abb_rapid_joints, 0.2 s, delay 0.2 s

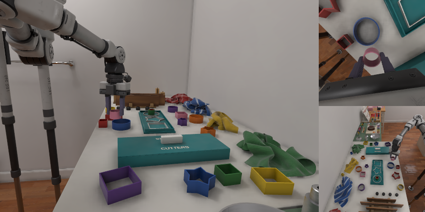R joints 60 107 -98 139 -84 72 -14, 555 41 87, 0 0 -100, 100 0 0, 45. Torso joints 636. Base. Camera 885 -621 272, -21 95 -21, 97 23 4
MoveAbsJ [60.4,107.4,-98.0,138.9,-84.1,72.0,-13.7], vmax, fine, tool0;
g_MoveTo 45.3;
Set_torso [635.9];
Set_base [0.0,0.0,0.0];

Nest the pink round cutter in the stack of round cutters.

MoveAbsJ [42.7,107.5,-96.9,130.7,-80.6,73.8,-4.6], vmax, fine, tool0;
g_MoveTo 42.2;
Set_base [-0.1,-0.1,0.0];
